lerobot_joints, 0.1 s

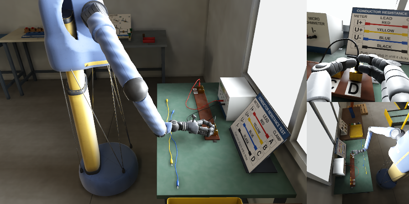R joints 33 63 -102 87 65 -23 161, 722 -597 68, 98 -12 -14, -12 -99 2, 3, tips 0 -15 160, 15 9 160, -15 11 162. Torso joints 926. Base. Camera 100 -1806 1066, 16 84 -52, 98 -21 -3
{"j1.pos": 33.5, "j2.pos": 63.2, "j3.pos": -101.5, "j4.pos": 87.0, "j5.pos": 64.8, "j6.pos": -22.5, "j7.pos": 160.5, "grip.pos": 2, "thumb_x.pos": 0.0, "thumb_y.pos": -15.1, "thumb_z.pos": 159.8, "index_x.pos": 15.2, "index_y.pos": 8.8, "index_z.pos": 159.8, "middle_x.pos": -15.2, "middle_y.pos": 11.5, "middle_z.pos": 161.7, "t1.pos": 926.0, "forward.pos": 0.0, "left.pos": 0.0, "turn_left.pos": 0.0}

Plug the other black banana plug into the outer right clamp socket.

{"j1.pos": 33.5, "j2.pos": 63.2, "j3.pos": -101.5, "j4.pos": 87.3, "j5.pos": 64.8, "j6.pos": -22.6, "j7.pos": 160.3, "grip.pos": 0, "thumb_x.pos": 0.0, "thumb_y.pos": -1.0, "thumb_z.pos": 150.6, "index_x.pos": 15.2, "index_y.pos": -0.1, "index_z.pos": 154.5, "middle_x.pos": -15.2, "middle_y.pos": -0.7, "middle_z.pos": 154.4, "t1.pos": 926.3, "forward.pos": 0.0, "left.pos": 0.0, "turn_left.pos": 0.0}
